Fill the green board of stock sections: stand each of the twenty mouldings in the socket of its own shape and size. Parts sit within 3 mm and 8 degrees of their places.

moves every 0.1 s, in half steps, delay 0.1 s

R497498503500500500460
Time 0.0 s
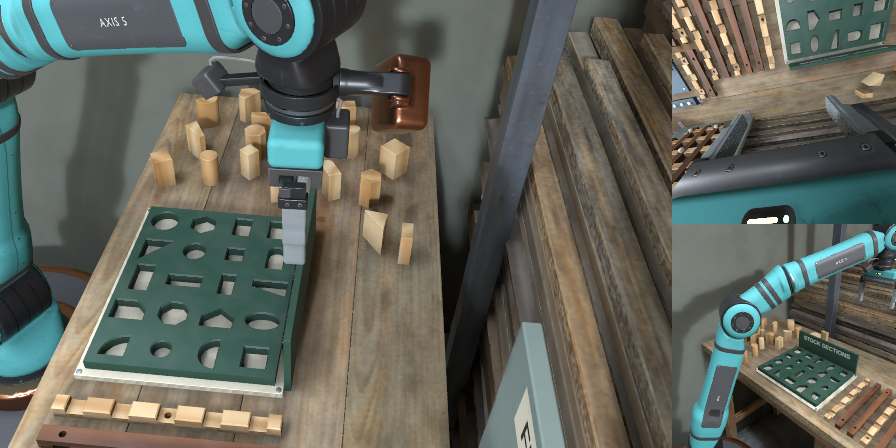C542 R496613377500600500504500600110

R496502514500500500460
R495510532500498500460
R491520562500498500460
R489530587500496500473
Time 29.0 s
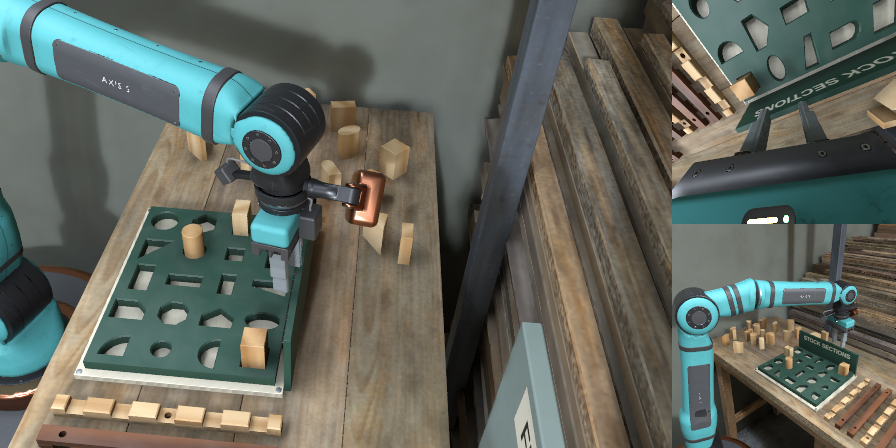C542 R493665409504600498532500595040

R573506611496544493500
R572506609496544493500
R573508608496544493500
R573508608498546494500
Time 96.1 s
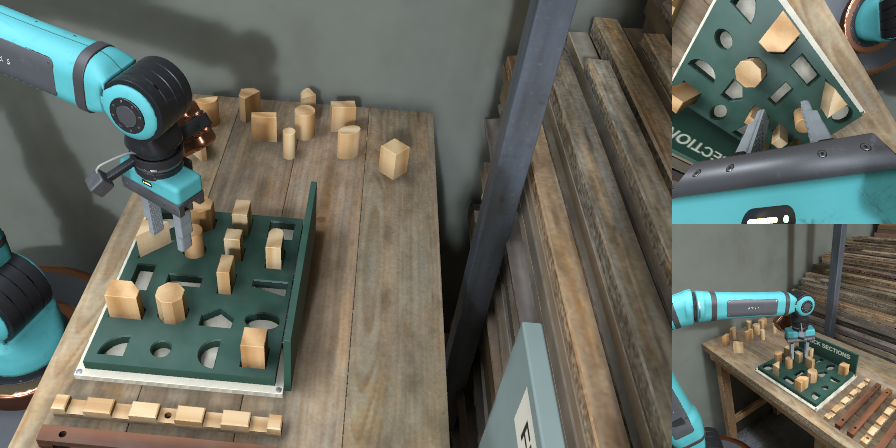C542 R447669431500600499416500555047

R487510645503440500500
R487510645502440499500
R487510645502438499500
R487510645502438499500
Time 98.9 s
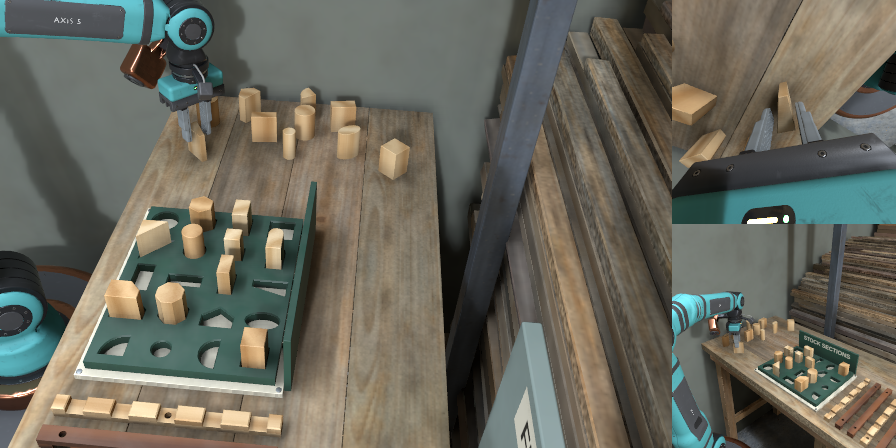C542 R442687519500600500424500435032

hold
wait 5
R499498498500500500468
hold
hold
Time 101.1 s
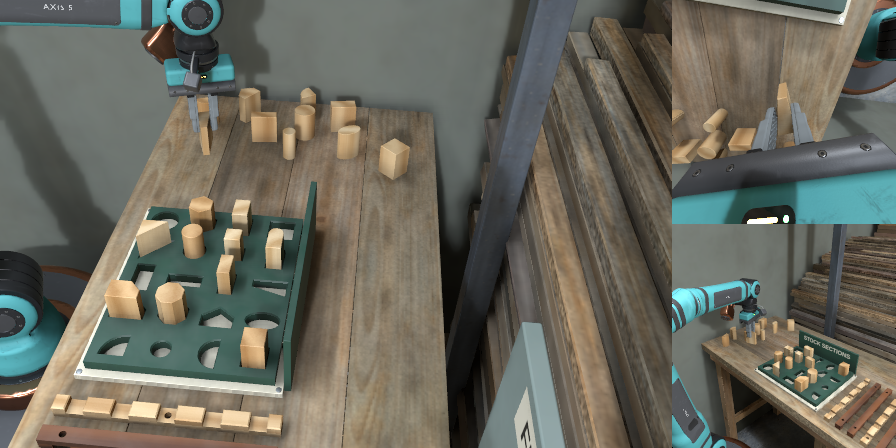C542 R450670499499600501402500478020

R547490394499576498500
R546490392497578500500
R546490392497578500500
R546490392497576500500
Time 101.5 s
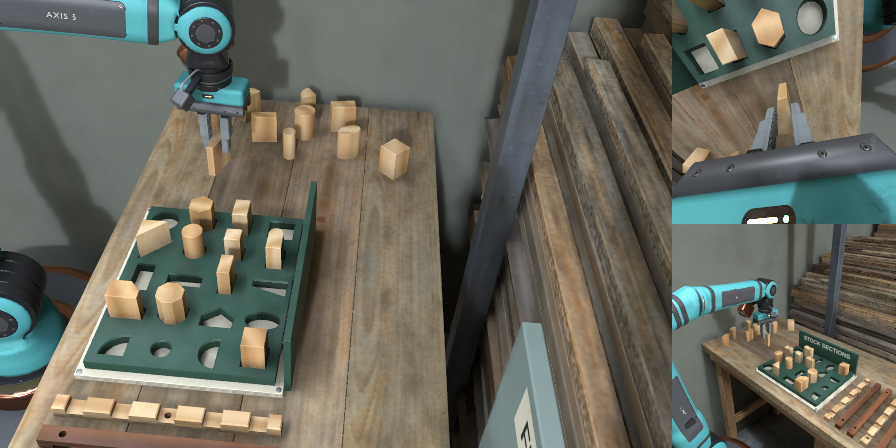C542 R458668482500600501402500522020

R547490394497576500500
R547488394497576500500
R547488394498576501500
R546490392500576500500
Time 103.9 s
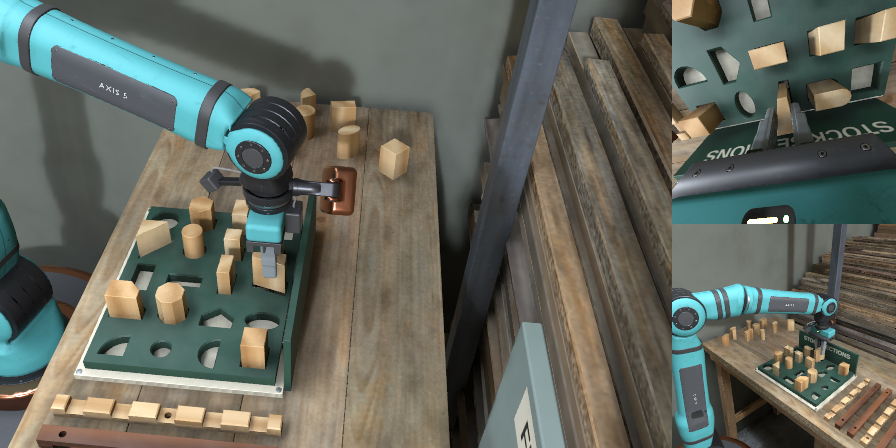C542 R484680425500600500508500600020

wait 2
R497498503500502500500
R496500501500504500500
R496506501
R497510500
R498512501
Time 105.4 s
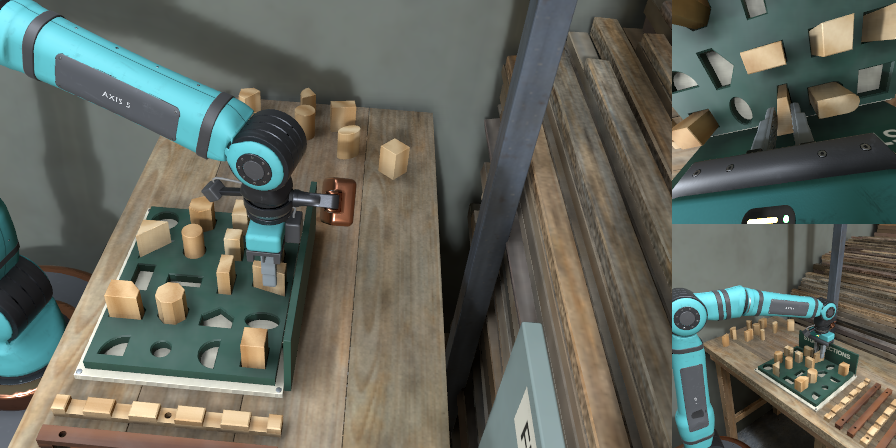C542 R484685425500600500510500600020

R498498501
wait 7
R498498501500500500515
hold
hold
hold
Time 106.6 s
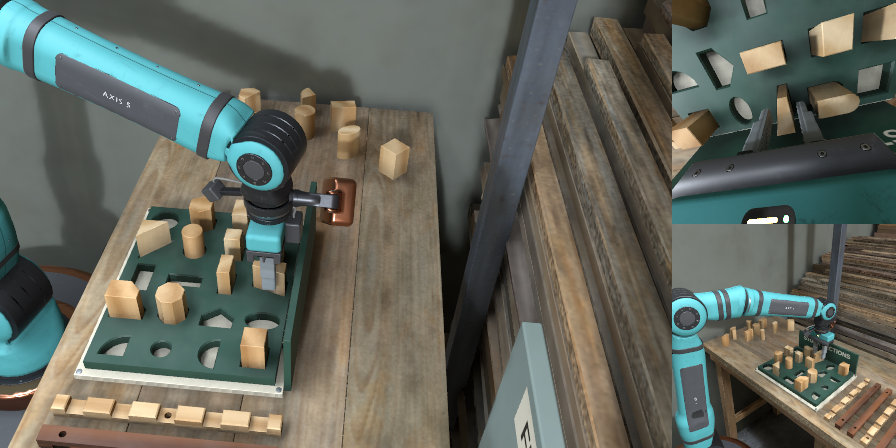C542 R484685425500600500510500600035

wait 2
R498478501
R498456504
R498430520
R497416541
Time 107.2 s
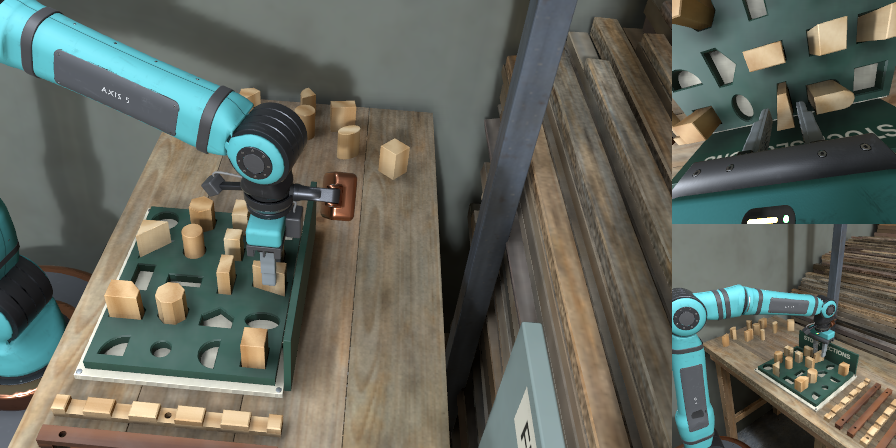C542 R484681425500600500510500600035

R500424575
R500444607500498500500
R502470628
R499488638
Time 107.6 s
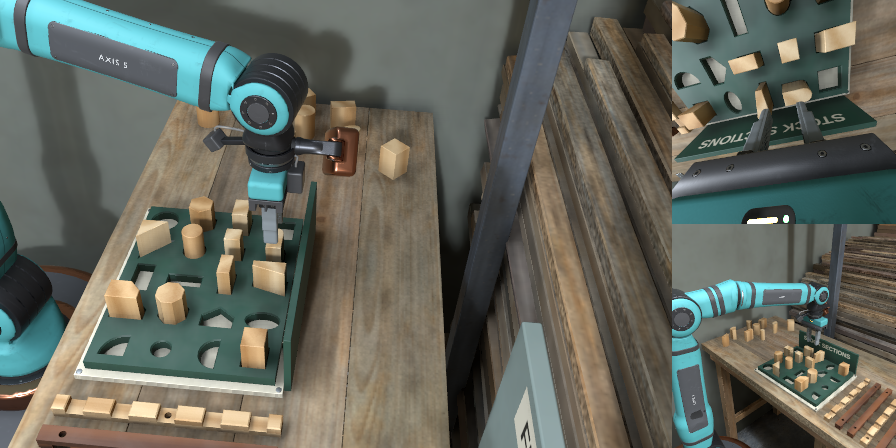C542 R484670438500600500509500600035

R501500639
R499506641
R499508641502498499500
R499508641
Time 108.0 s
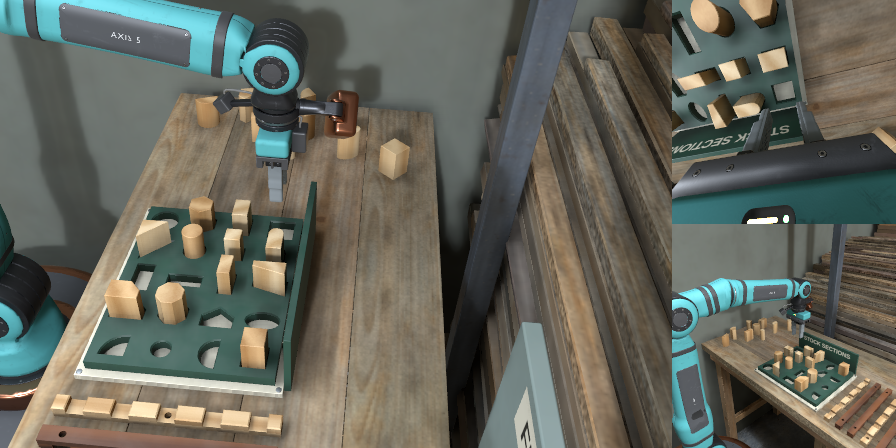C542 R485670461500600500509500600035

R501508639
R501508639501498502500
R501508639
R499508641501498502500
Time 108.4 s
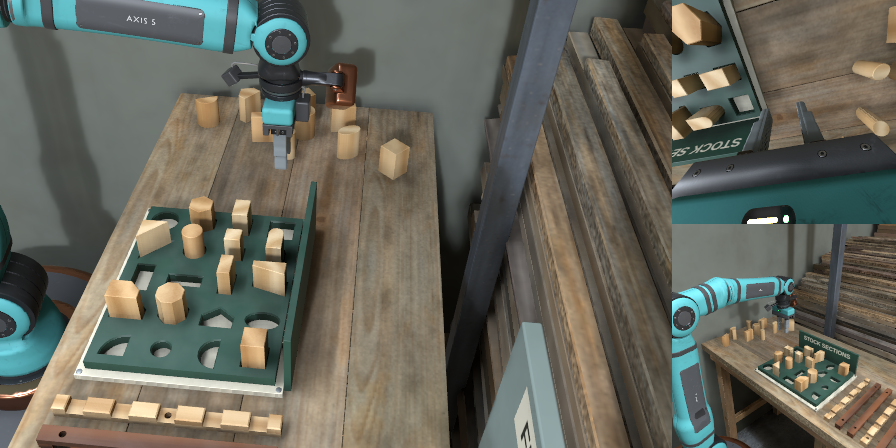C542 R485671484500600499507501600035

R499510641503498500500
R501514636
R501520624502498499500
R500526604
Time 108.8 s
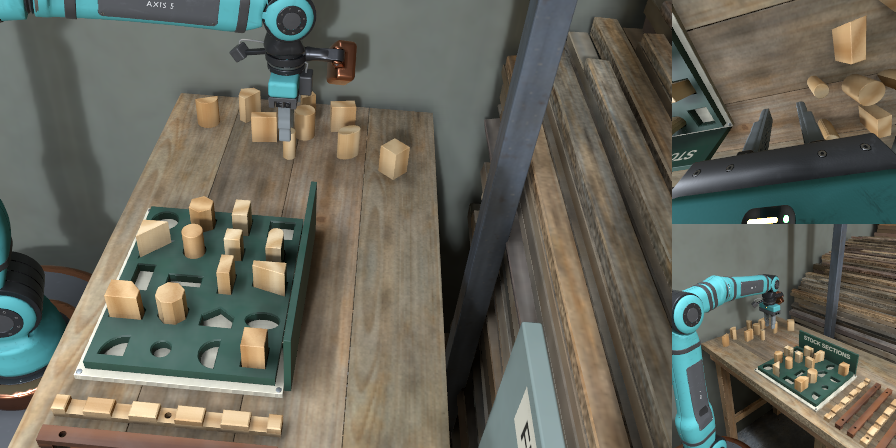C542 R486673507500600500506500600035

R500532572
R499532542
R498522520
hold
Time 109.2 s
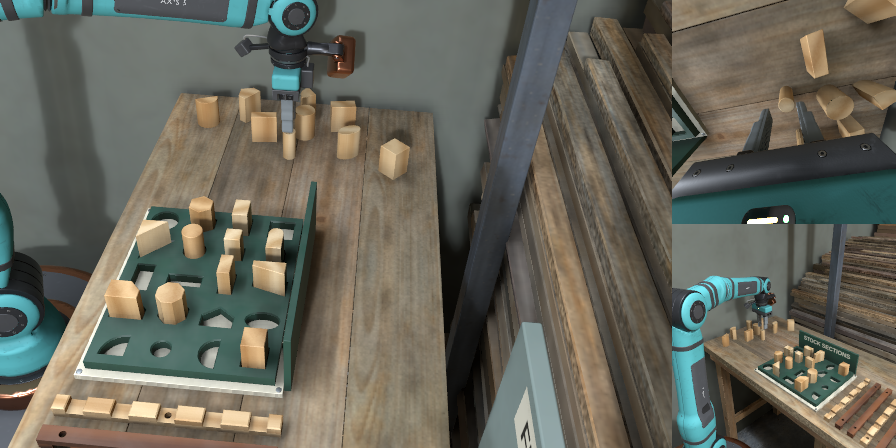C542 R486678519500600500506500600035

hold
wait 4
R499498496
hold
hold
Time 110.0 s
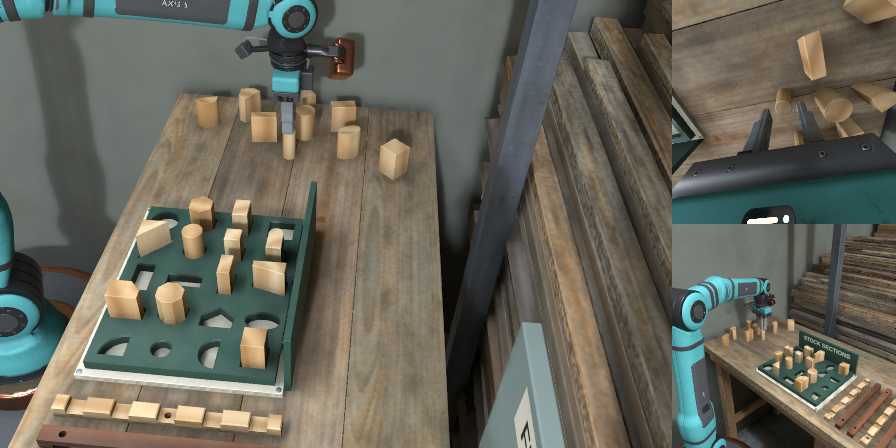C542 R486679519500600500506500600035

hold
hold
R497516500
R497532500
R497542500
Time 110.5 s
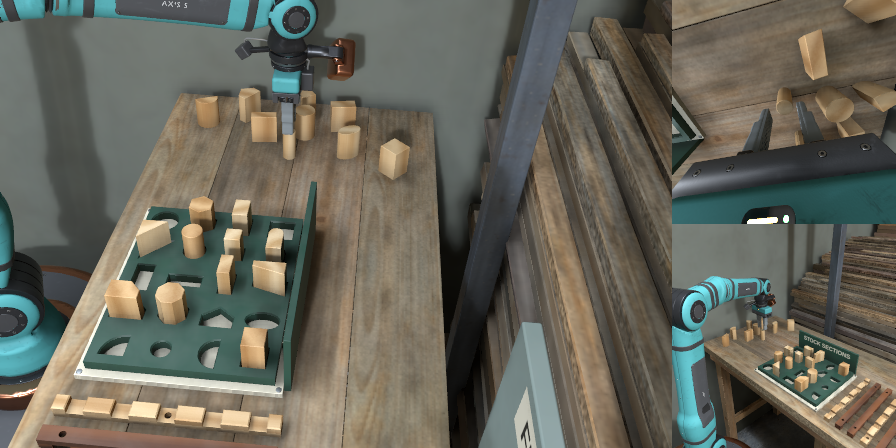C542 R486680519500600500506500600035

R499536498
R499526498
R499516498
hold
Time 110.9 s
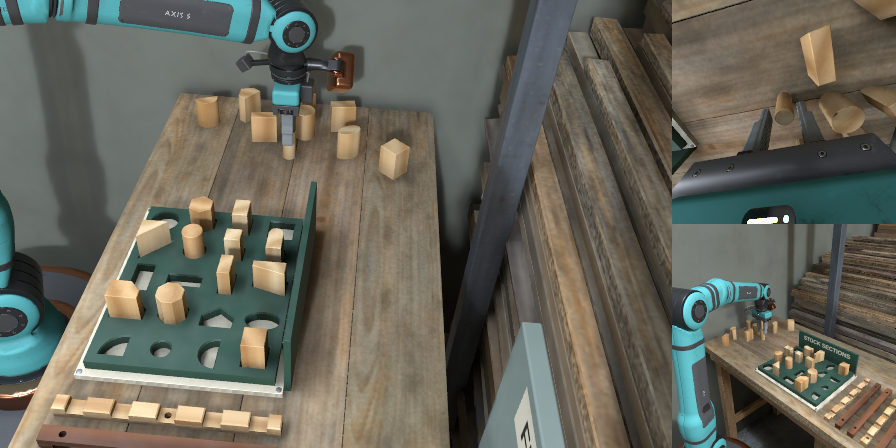C542 R486686519500600500506500600035

hold
hold
hold
R497498500500500500465
hold
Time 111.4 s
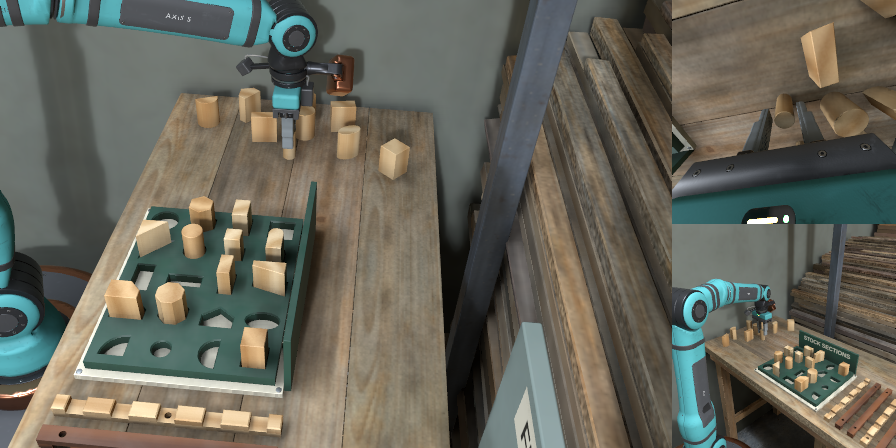C542 R486688519500600500506500600035

hold
R499498498
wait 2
R499478498
R496456495
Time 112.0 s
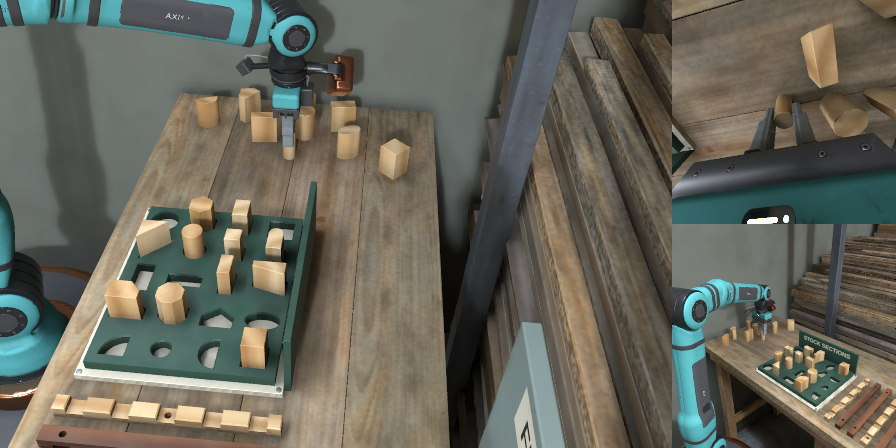C542 R486688519500600500506500600024

R492426484
R486412465
R478414432
R470430403
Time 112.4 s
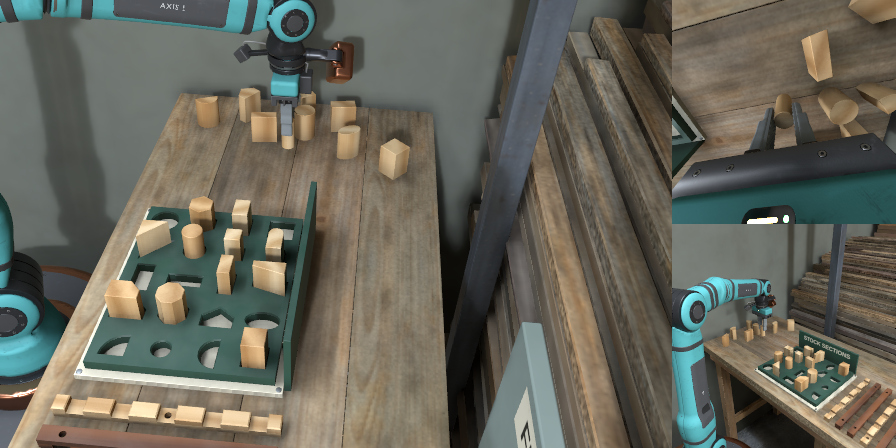C542 R485678517500600500506500600024

R463452380
R460472372
R459484368
R459490368500502500500
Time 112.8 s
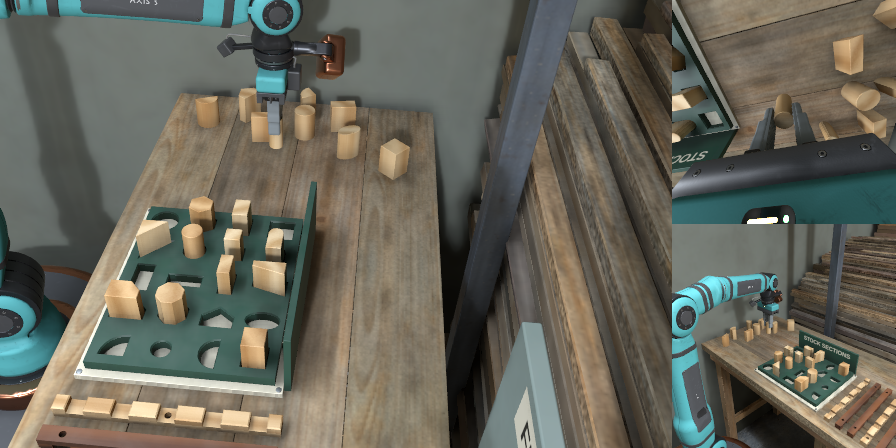C542 R480669500500600501506499600024

R459492365
R459492365
R458492367
R458492367
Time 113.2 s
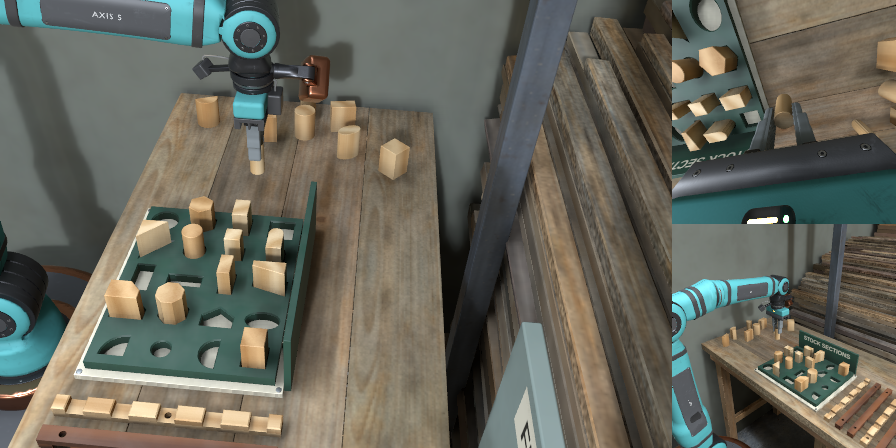C542 R473668478500600502507498600024

R458492367
R458492367
R460492367
R460492367
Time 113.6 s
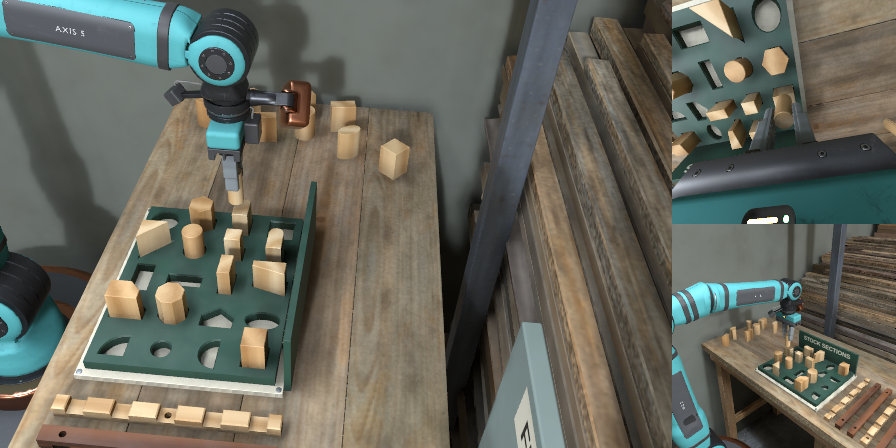C542 R466667456500600502507498600024

R460492367
R458492367497502500500
R458492367
R458492367
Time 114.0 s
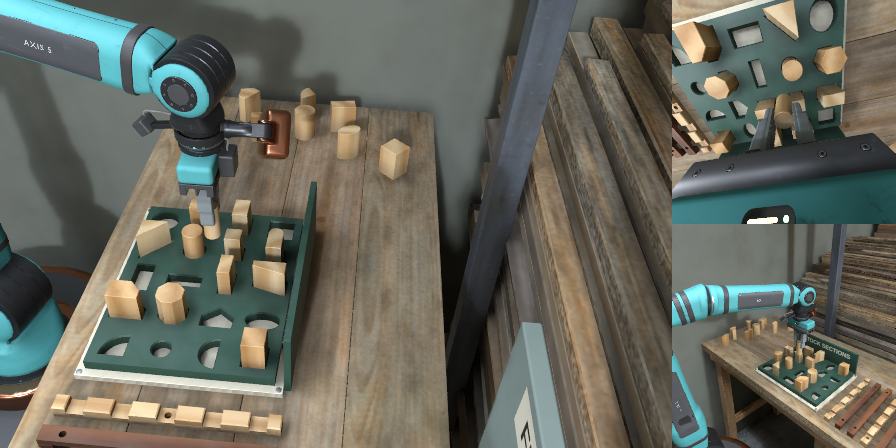C542 R460666434500600502507498600024

R459494365
R460498367
R461516371
R462538381
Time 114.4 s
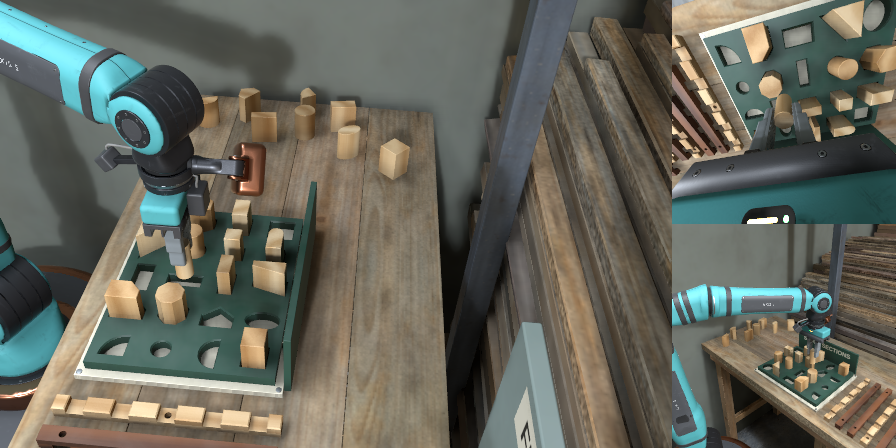C542 R453665413501600501508499600024

R471562408
R479574440498502501500
R490568469
R495554488498500501500
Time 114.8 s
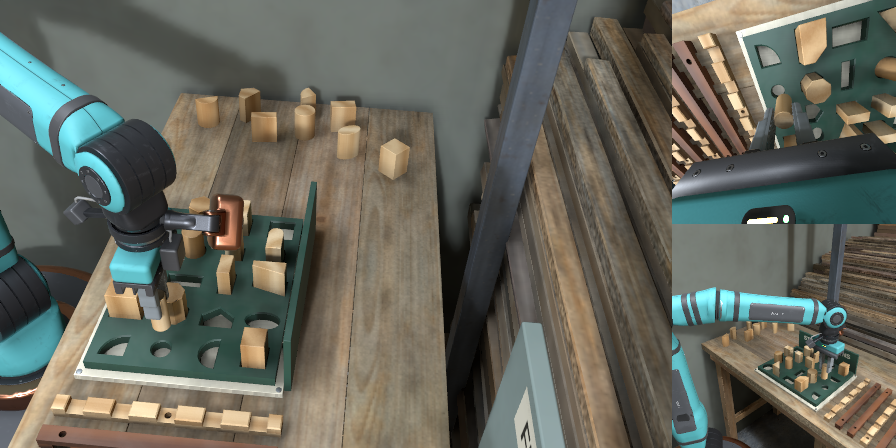C542 R448673396500600501508499600024

R497530497
R497514500
hold
hold
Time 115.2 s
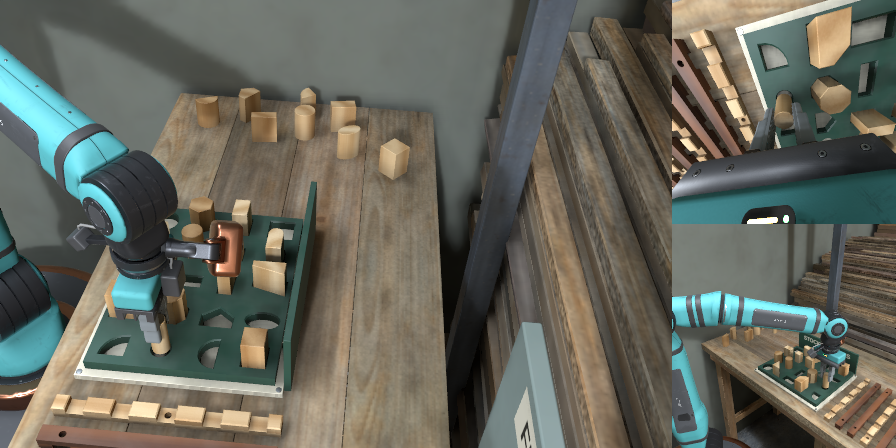C542 R448680394500600501508499600024

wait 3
R498496504
hold
hold
R498498504
